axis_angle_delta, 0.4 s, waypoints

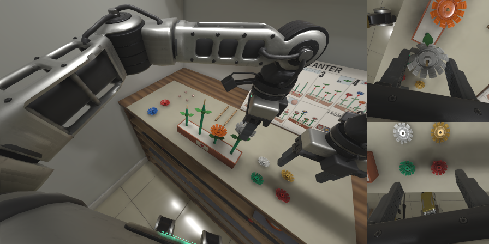R 321 -250 141, 0 0 -100, -23 -97 0, 79. L 381 -95 196, 0 0 -100, 98 -18 0, 54. Base. Camera 117 20 468, 65 17 -74, 26 -97 0

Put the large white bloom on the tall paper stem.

right position: 0.0 0.1 0.0
left position: 0.0 0.0 -0.3; gripper: 5.2
base: 0.0 0.0 0.0
